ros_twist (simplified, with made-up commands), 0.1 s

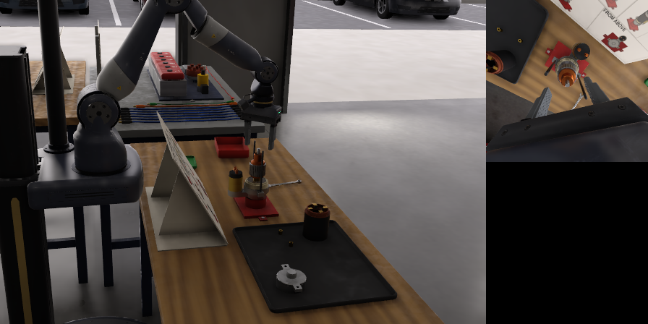R 526 -1 215, -1 0 -100, -77 64 1, 66. Base. Camera 40 -1538 783, 26 90 -36, 97 -26 4

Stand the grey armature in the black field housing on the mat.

twist: {linear: {x: -0.002, y: 0.002, z: -0.195}, angular: {x: 0.00, y: 0.00, z: 0.00}}
gripper: {position: 0.066}
cmd_vel: {linear: {x: 0.000, y: 0.000}, angular: {z: 0.00}}
